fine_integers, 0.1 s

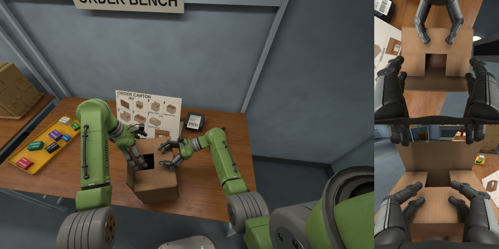R 478 30 230, 0 93 -37, 100 0 0, 55, tips 18 -36 147, 18 35 147, -18 33 146, -18 -34 146. L 481 112 313, 0 -33 -94, -100 1 0, 126, tips 18 74 146, 18 -74 147, -18 -74 147, -18 73 147. Base. Camera 106 -14 892, 63 -11 -77, -18 -98 0
47835,2950,23042,-14789,-14826,-10083,5471,1835,-3558,14653,1842,3513,14668,-1842,3327,14647,-1843,-3387,14627,48137,11240,31259,20339,-20461,3498,12610,1835,7402,14622,1842,-7365,14673,-1842,-7422,14656,-1842,7340,14673,0,0,0

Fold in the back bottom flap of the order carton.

47776,2916,22531,-14813,-14878,-10070,5513,1836,-3512,14689,1842,3544,14704,-1842,3278,14697,-1842,-2474,14494,48609,12804,31870,19535,-19527,4842,12610,1806,7351,14704,1842,-7409,14653,-1842,-7432,14651,-1842,7333,14695,4,1,-1
